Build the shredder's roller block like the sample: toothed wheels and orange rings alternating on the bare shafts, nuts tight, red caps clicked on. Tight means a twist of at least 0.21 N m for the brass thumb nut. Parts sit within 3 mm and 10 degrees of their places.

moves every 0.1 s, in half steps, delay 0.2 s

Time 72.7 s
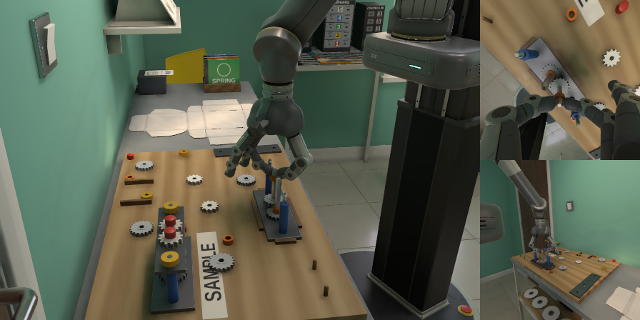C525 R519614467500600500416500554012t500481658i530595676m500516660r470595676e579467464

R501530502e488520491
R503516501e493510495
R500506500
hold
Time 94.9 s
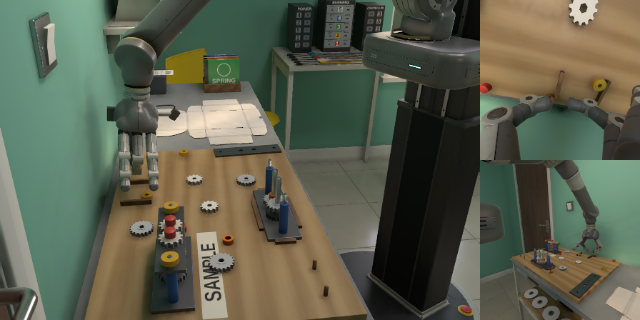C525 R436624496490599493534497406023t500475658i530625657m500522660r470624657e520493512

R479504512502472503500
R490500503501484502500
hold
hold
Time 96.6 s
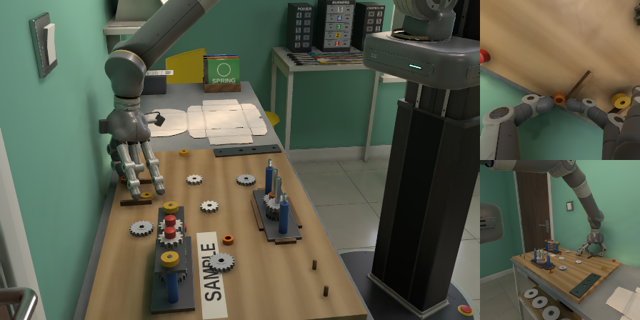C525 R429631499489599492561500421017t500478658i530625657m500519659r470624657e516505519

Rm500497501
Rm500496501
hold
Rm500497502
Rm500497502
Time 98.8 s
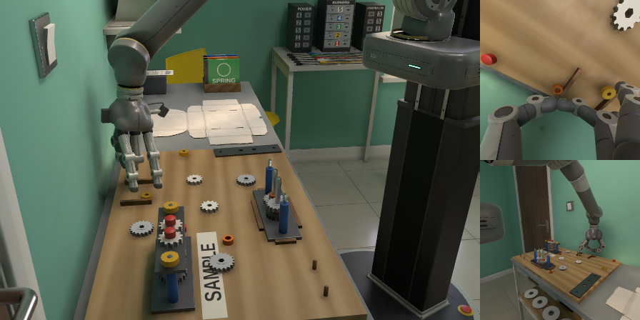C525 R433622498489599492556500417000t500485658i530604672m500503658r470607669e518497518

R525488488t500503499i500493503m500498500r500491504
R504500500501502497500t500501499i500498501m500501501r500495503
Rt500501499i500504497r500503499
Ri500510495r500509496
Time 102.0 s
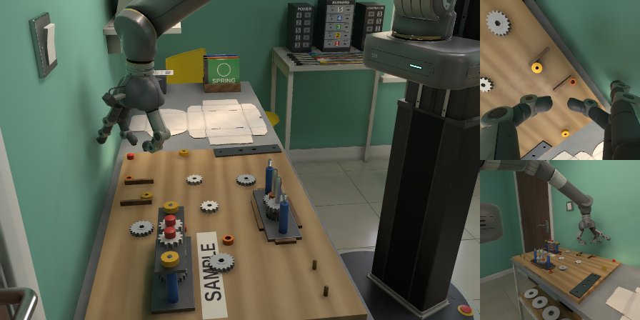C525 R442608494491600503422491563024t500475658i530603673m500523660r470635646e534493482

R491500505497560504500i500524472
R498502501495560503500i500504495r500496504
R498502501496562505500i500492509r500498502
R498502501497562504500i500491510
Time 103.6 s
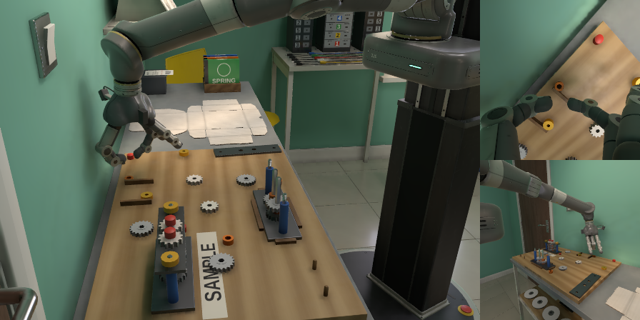C525 R433620499491599510568499573024t500475658i530623659m500523660r470625657e533518475

hold
hold
hold
R500512500
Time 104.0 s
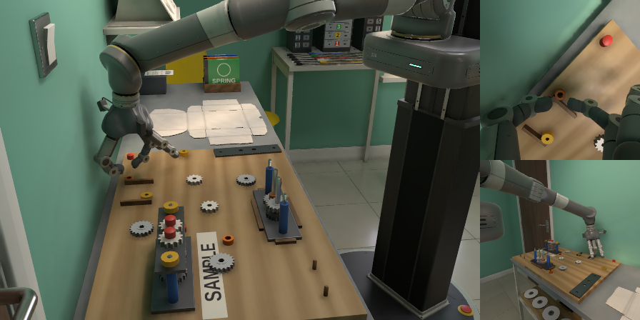C525 R432625499490599510568500573024t500475658i530623659m500523660r470625657e531524477

R501526502
R502532503
R501526502
R500514500
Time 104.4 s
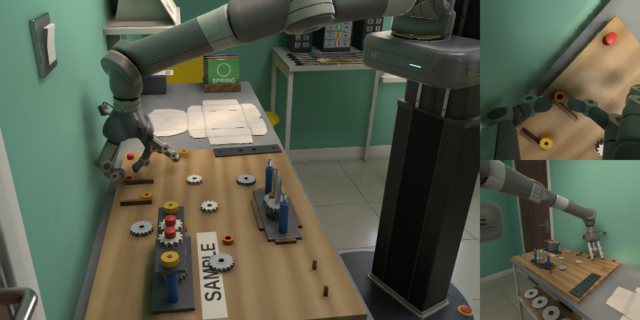C525 R432629499490599510568500574024t500475658i530623659m500523660r470625657e530526478

Rt500500501
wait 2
Rt500503501i500502498m500495500
hold
Rm500495500
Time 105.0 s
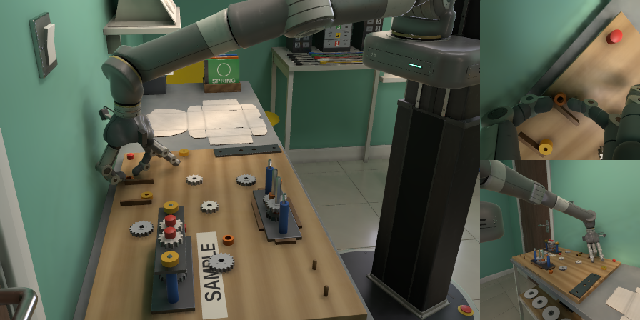C525 R432631499489599509568500574023t500476657i530623659m500523660r470625657e530528478

Rt500502501m500495500
Rt500502501m500495500
Rt500497501m500495500
Rm500495500
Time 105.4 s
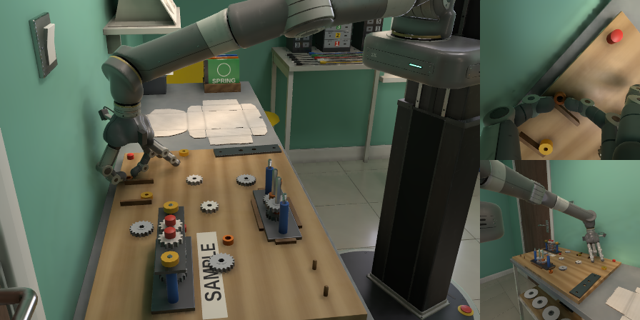C525 R432631499489599509568500574014t500479656i530622659m500517660r470625657e530528478

Rm500495500
Rt500498502m500495500
Rt500500502m500500501
Rt500502501i500501499m500498499r500498502
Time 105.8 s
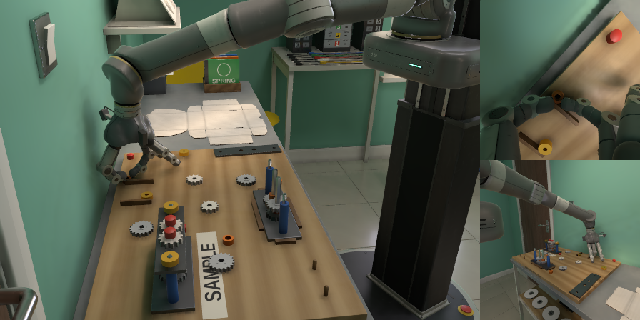C525 R432631499489599509568500574009t500478656i530622659m500511660r470625657e530528478

Rt500505500i500498502m500495497r500494505
Rt500506499i500494505m500491495r500493506
Ri500492506r500493506
Rt500504500i500492506m500494498r500492506
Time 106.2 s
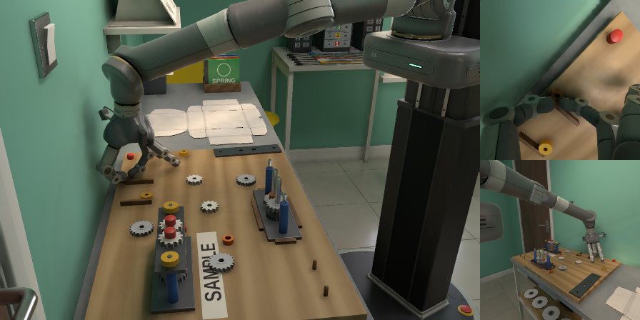C525 R432631499489599509568500574004t500480656i530621660m500507659r470623659e530528478

Ri500492505m500497500r500492506
R501502502t500500502i500497502m500501502r500492506
R501500502t500501502i500504497r500494504
R501490502t500503500i500509494m500497498r500499501
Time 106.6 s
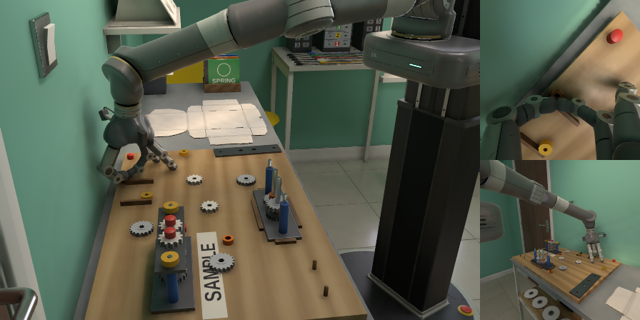C525 R432631499490599509568500574000t500484655i530608670m500503658r470614666e530528478

R501474502t500505499i500507495m500493496
R512454493i500501499m500495497r500496502
R536436482t500501500i500498501m500499500r500497502
R558434472500498500500m500501500r500501499
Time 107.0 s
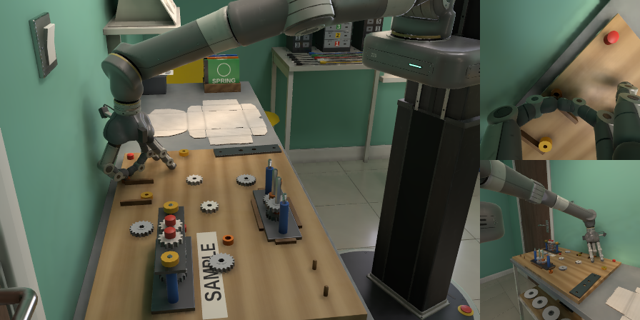C525 R432629500490599510568500574000t500485657i530610669m500504658r470611668e530526478

R572440465i500500499r500501499
R582450462i500501499r500503498e572446440
R587458459501498497500i500501499r500501499e576452444
R589466458501496497500
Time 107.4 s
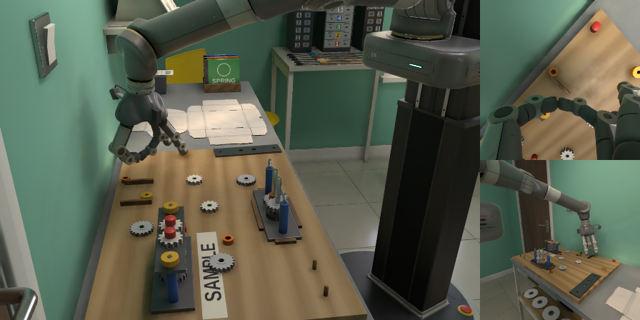C525 R443615494489599509567501574000t500485657i530608670m500506659r470609669e541512467

R589470458i500501499m500498500r500501499
R591472459502498499500r500499500
R592476456m500498499r500499500
R592478456501498497500m500498499
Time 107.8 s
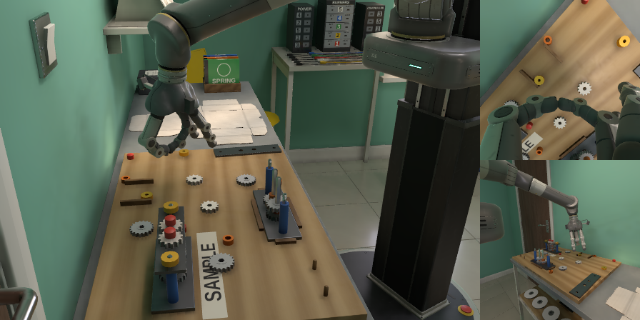C525 R462607485489599508566501576000t500485657i530609669m500506659r470610668e558501455

R592482456501496497500r500501500
R593486458e590478477
R595488457501498497500e592482481
R594492455501498497500
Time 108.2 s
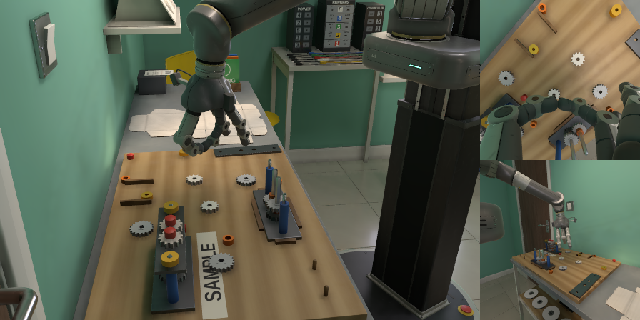C525 R483602475488599508564501577000t500485657i530610668m500505659r470610668e578492449

R592496456r500500499
R590502457502498499500r500501499
R589508458500496500500r500500499
R574514464
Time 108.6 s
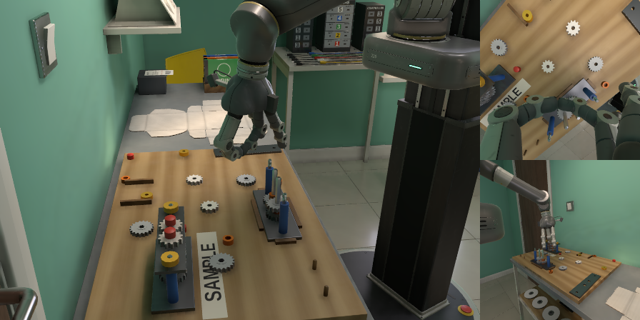C525 R503600466489599508563501578000t500485657i530610668m500505659r470610668e599488445

R551516476
R527514487501498497500
R510508494
hold
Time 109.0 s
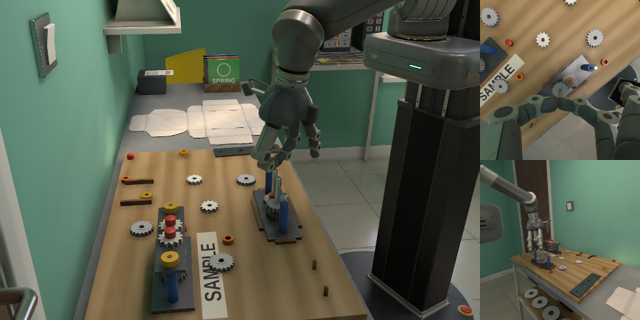C525 R519603458488599508562501579000t500485657i530610668m500505659r470610668e615488445

hold
hold
hold
R499500503
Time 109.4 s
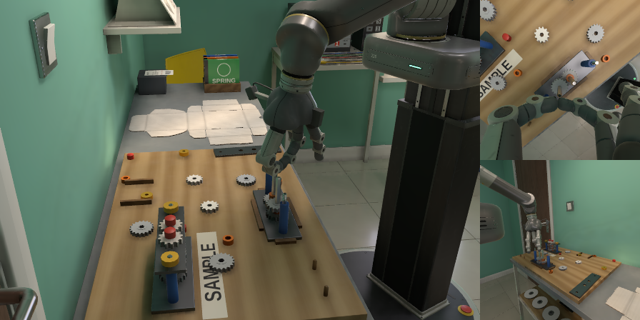C525 R521604457489599508561500579000t500485657i530610668m500505659r470610667e615488445

hold
hold
hold
R491486505t500499500i500502499m500501500r500502500
R479476512501502502500t500492501i500507495m500511501r500506496
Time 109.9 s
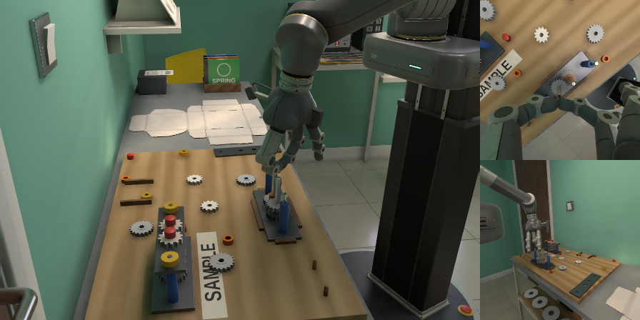C525 R521604457489599508561500579000t500485657i530610668m500505659r470610667e615488445

R453484526t500485502i500512491m500518500r500511492
R427500541504502503500t500483501i500512491m500524501r500512491
R410514548505502502500i500509493
R409520550505504502500
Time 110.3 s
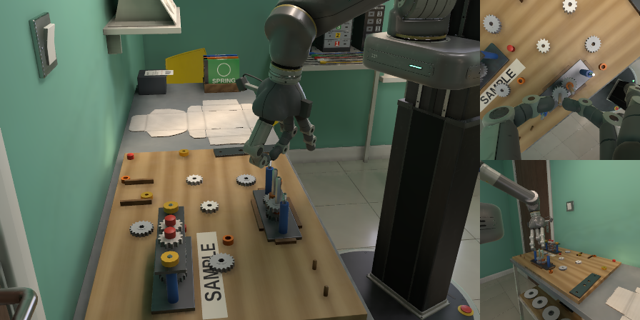C525 R513600462488599509562500579018t500476658i530618662m500517660r470618662e611487445

R408522553505504504500m500504500e416540496
R409526550503502505500e416546501
R409530550505502504500t500499500e417542507
R409530550505502504500e418542513
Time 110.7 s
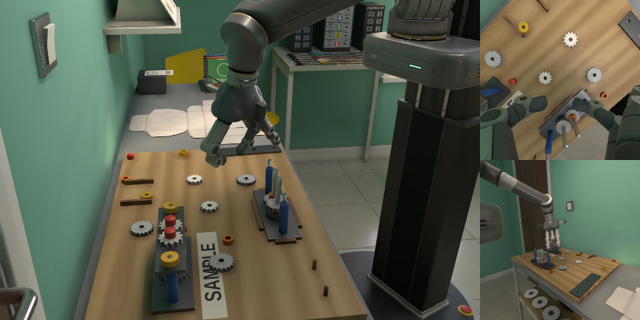C525 R493605473487598514564498577041t500467658i530624658m500531661r470624658e591494444

R409530550503502505500
R409530550503504505500
R410530548505504504500
R410532548506502506500
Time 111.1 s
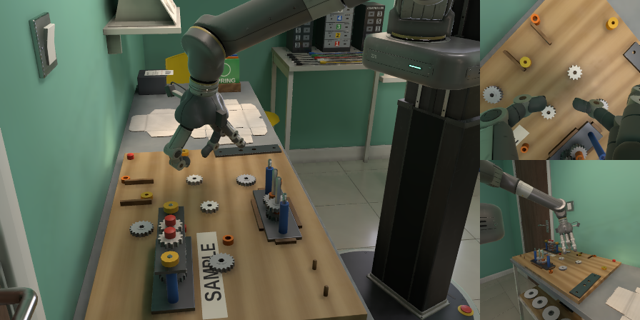C525 R473612484485597517565496576042t500466658i530624658m500532660r470624658e572504447

R411532549504502507500
R409532550503502505500
R411530549503502505500
R415526545503502505500
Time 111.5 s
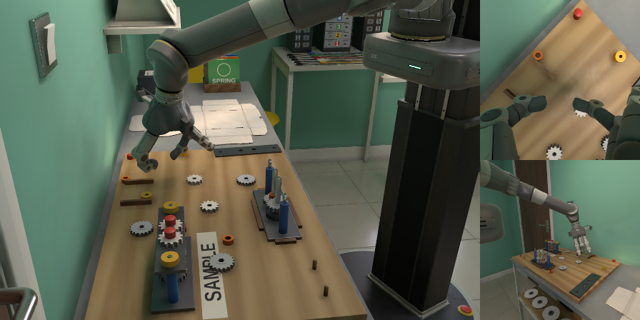C525 R453619496483596522567495574042t500466658i530624658m500532660r470623658e555514455

R433518535503500505500
R454510523503500505500
R478502510
hold
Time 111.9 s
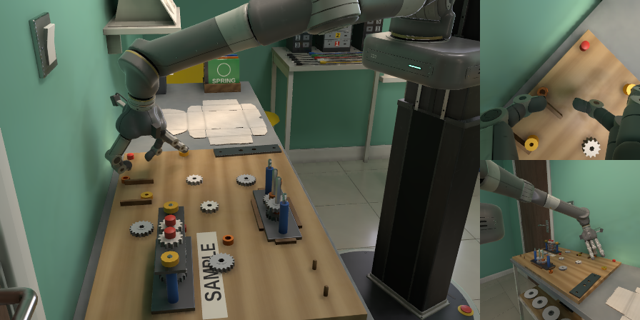C525 R436624505482595524568494573042t500466658i530624658m500532660r470623658e540524466

R499498498
R499500498
R500504500
R501516497
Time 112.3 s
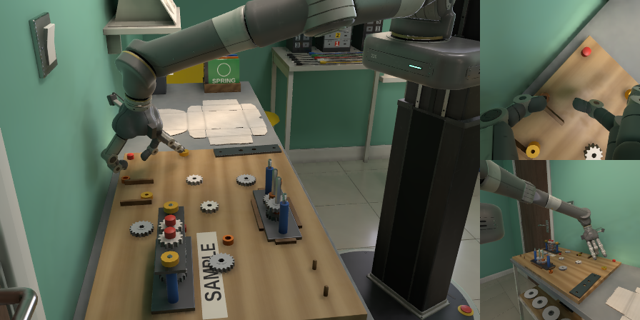C525 R434624506481595525568495573042t500466658i530624658m500532660r470623658e538525468

R501528497e498526501
R499530498
R500524500
R500512500
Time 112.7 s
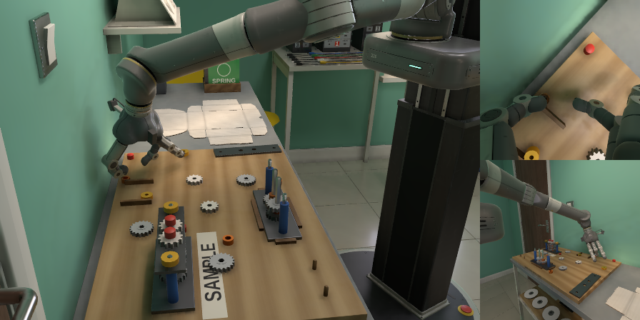C525 R434628505481595525568495573042t500466658i530624658m500532660r470623658e538528468

R500504500
hold
hold
R506504506
R512504514
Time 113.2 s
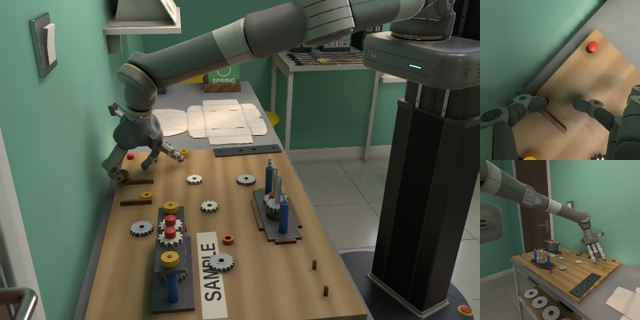C525 R434630505480595525568495573042t500466657i530624658m500532660r470623658e538530469

R515504519t500500501
R516504521
R519504522
R519504522
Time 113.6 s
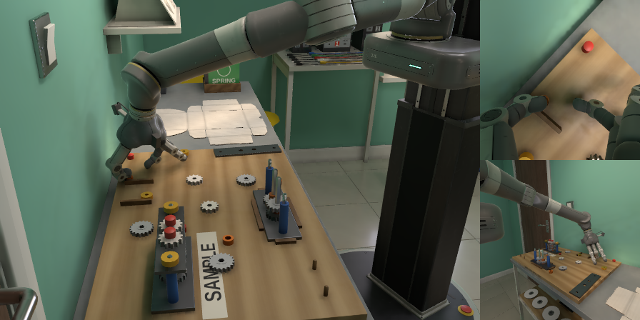C525 R436631508480595524568496573042t500466657i530624658m500532660r470623658e539529468

R518504524
R518502524
R516498521
R512492514499502498500
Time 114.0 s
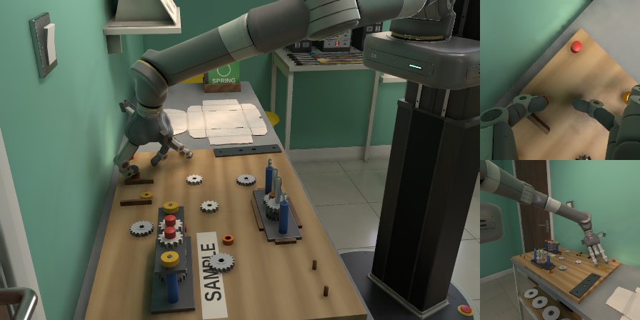C525 R440631512480595524568496573042t500466658i530624658m500532660r470623658e540527467

R501482502495500496500
R492476490492500493500
R483482482485500490500
R481488478483500489500
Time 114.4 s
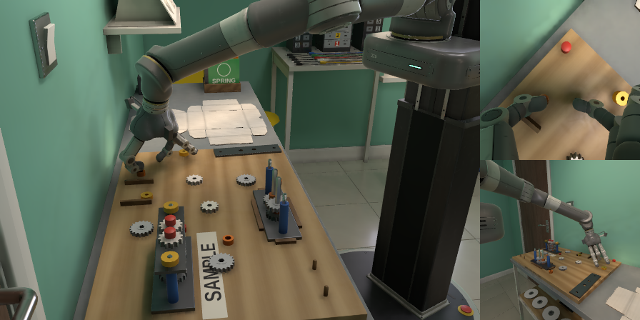C525 R442629515481596523568496573042t500466658i530624658m500532660r470623658e539523467

R481490483486500492500
R488492486489500492500
R494498490
R498500497497500499500
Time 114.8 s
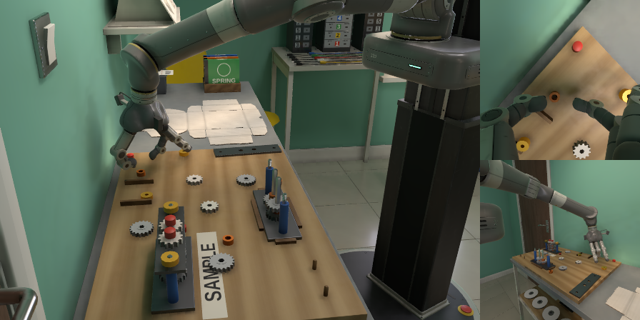C525 R438625511488598513568499573042t500466658i530624658m500532660r470623658e534520474

R500500500
hold
Rt500505500m500495500
R498504501496500497500t500506500
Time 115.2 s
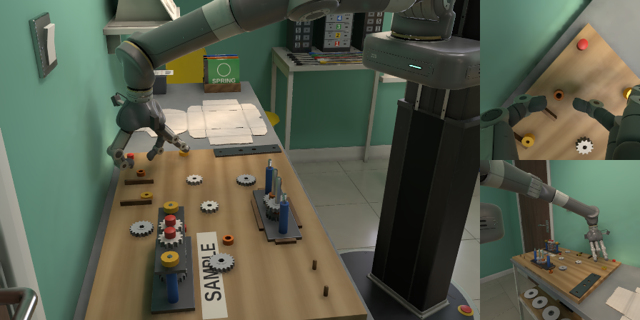C525 R437625509490599510568500573042t500466658i530624658m500532660r470623658e532519476

R498508501492500493500m500495500
R498514501488500486500t500504500m500495500
R499520498487500484500m500495500
R498524501490500490500t500503500
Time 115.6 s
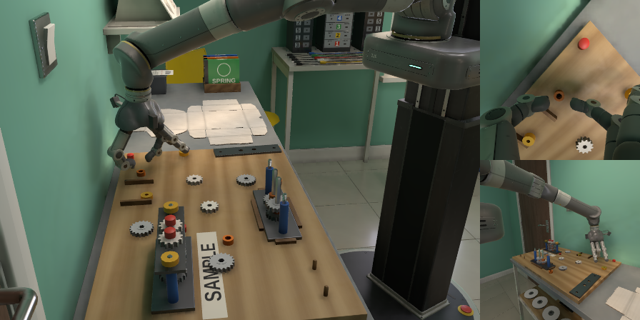C525 R437626509494600506568500573032t500471658i530624658m500527660r470623658e530520478

R500524500t500503499
R501516497t500500499m500497499r500501499
Rt500503498i500498502m500493497r500498502
Rt500500499i500501499m500498499r500501499
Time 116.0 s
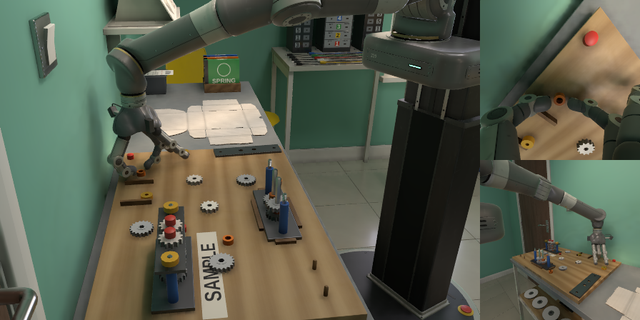C525 R437631509500600500568500573025t500474658i530624658m500522660r470623658e525523486

Rt500502500m500502501r500502498
Rt500503501m500498502
Rt500505501m500496501
Rt500505500
Rt500505500m500495500
